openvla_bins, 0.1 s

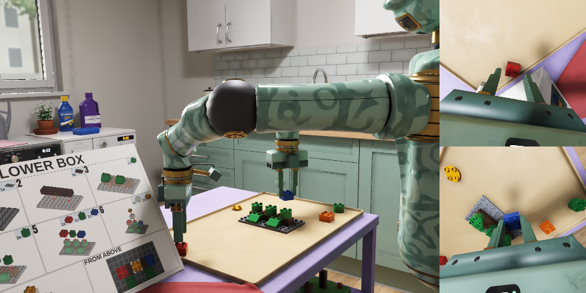R 193 130 1184, 1 99 15, 96 -5 29, 31. L -92 199 950, 2 99 15, -5 15 -99, 48. Base. Camera 401, -3 -99 -16

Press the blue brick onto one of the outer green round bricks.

125 129 113 127 105 124 48 128 128 128 128 128 128 111 128 128 128
